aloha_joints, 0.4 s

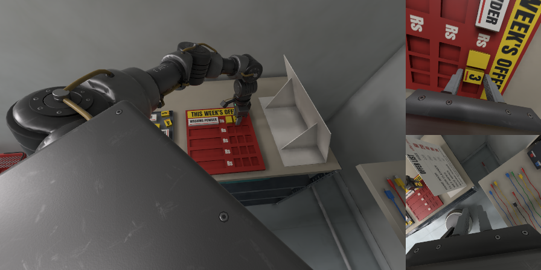R joints -55 147 68 82 -75 26 114, 624 -274 470, 23 19 -96, 47 -88 -6, 20. L joints 69 25 -92 52 -70 -8 76, 603 299 30, 0 0 -100, 65 76 0, 48. Torso joints 838. Base. Head 44 58. Camera 100 48 720, 38 37 -85, 70 -72 0
[1.211, 0.429, -1.600, 0.914, -1.228, -0.148, 1.329, 0.43, -0.959, 2.560, 1.195, 1.428, -1.305, 0.458, 1.981, 0.18, 0.838, 0.000, 0.000, 0.000, 0.770, 1.007]

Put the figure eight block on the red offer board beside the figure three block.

[1.234, 0.544, -1.544, 1.141, -1.313, -0.198, 1.524, 0.43, -0.959, 2.560, 1.196, 1.434, -1.305, 0.455, 1.986, 0.18, 0.839, 0.000, 0.000, 0.000, 0.767, 1.006]
